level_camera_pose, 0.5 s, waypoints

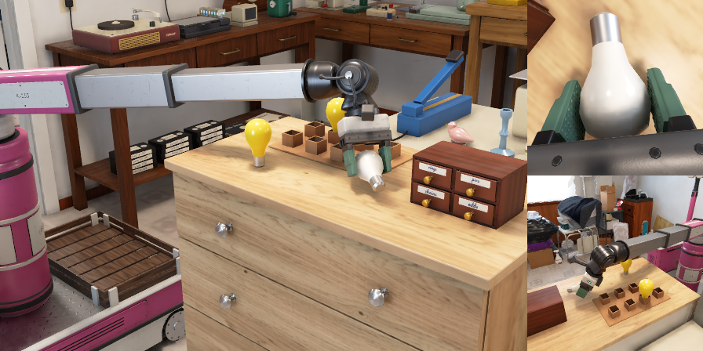R 195 532 1320, 9 87 -49, -98 0 -18, 59. Camera 574, -1 38 93, 100 3 0
R549633580509587451402500482059

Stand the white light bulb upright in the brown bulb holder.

R550621586511599491401510493054
